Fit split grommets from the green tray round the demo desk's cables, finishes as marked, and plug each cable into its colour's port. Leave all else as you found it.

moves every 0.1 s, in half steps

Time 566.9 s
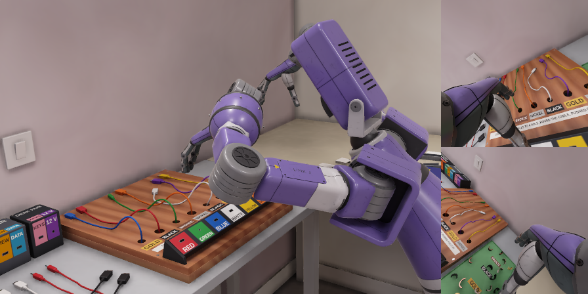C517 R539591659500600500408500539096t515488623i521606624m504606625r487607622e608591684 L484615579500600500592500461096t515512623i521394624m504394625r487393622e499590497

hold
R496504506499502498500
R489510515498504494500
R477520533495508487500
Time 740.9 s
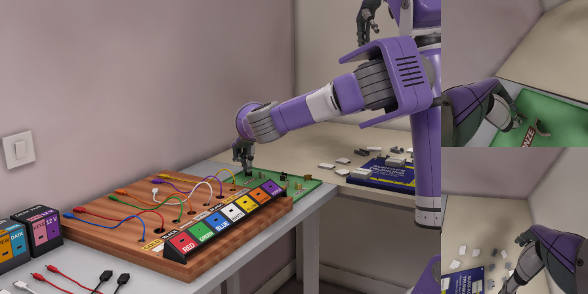C517 R630553733508588453480547586096t515488623i521606624m504606625r487607622e651528670 L514655686502600495534495406005t515467624i515439626m506456574r490459566e524590592

L500510500
hold
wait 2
Lt500497500i501506500
hold
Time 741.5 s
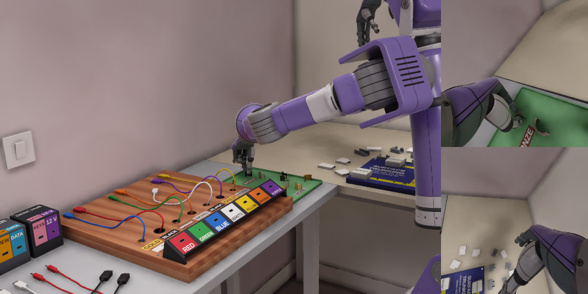C517 R630553733508588453480547586096t515488623i521606624m504606625r487607622e651528670 L514655686502600495534495406003t515466624i516440626m506456574r490459566e524590592

Lt500496500i501506500
Lt500496500i501506499
hold
hold
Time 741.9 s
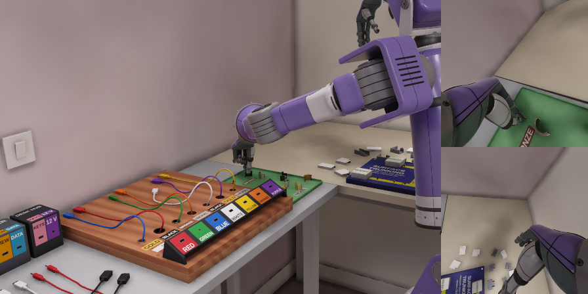C517 R630553733508588453480547586096t515488623i521606624m504606625r487607622e651528670 L514655686502600495534495406000t515463624i517447626m506456574r490459566e524590592

Lt500497499i500504499m500500499
Lt500495498i500505498m500500497r500500497
Lt500494498i501506498
Lm500500497r500500497
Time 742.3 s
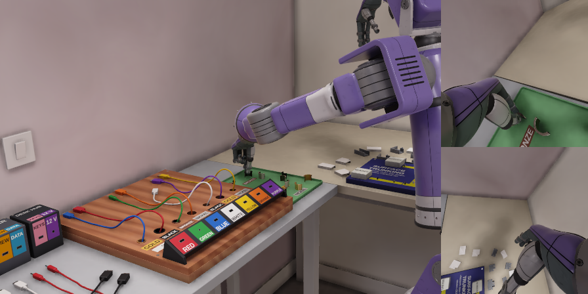C517 R630553733508588453480547586096t515488623i521606624m504606625r487607622e651528670 L514655686502600495534495406000t515462624i517448625m506456572r490459563e524590592

Lm500500497r500500497
Lm500500497
Lm500500497r500499498
hold
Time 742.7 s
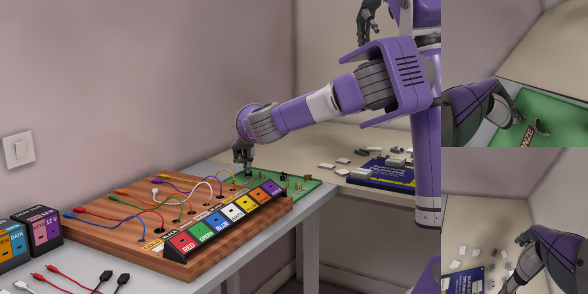C517 R630553733508588453480547586096t515488623i521606624m504606625r487607622e651528670 L514655686502600495534495406000t515462624i517448625m506456568r490458560e524590592

hold
hold
L500496500
L500492500
L500482500
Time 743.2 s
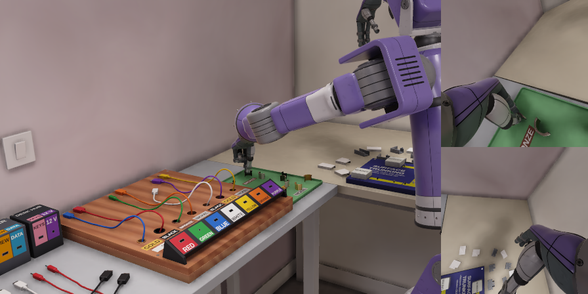C517 R630553733508588453480547586096t515488623i521606624m504606625r487607622e651528670 L514654686502600495534495406000t515462624i517448625m506456567r490458560e524590591

L500472500e488482498
L492458486e475476482
L478444457500498500500e459474452
L462432429e446470427
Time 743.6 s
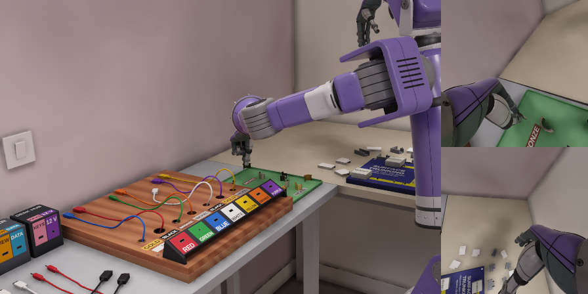C517 R630553733508588453480547586096t515488623i521606624m504606625r487607622e651528670 L512646682502600495535495406000t515462624i517448625m506456567r490458560e519586587

L453426411499496498500e444466411
L447430403497494499500e450466406
L442434396497492499500e458464398
L443452394497490499500e469468398
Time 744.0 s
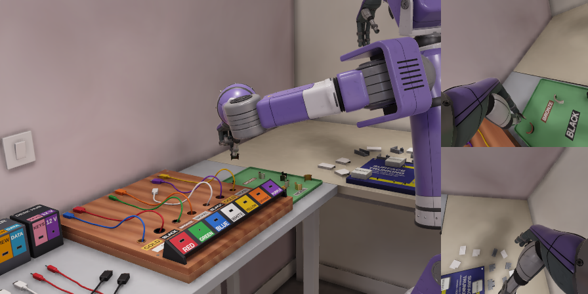C517 R630553733508588453480547586096t515488623i521606624m504606625r487607622e651528670 L501631662502600495539495408000t515462624i517448625m506456567r490458560e508578566

L437470385497486499500e477472393
L436486381497482497500t502495499m500500499r500500499
L437494383497480497500
L436500381497480497500
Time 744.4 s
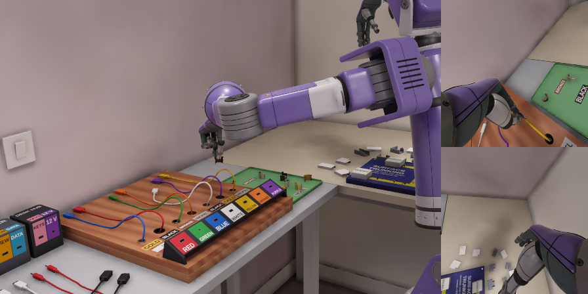C517 R630553733508588453480547586096t515488623i521606624m504606625r487607622e651528670 L487626637503600494550493414000t516462624i517448625m506456567r490458559e504573543

L437500383497480499500
L433500380497480499500
L436500381497480499500
L438500387497480499500
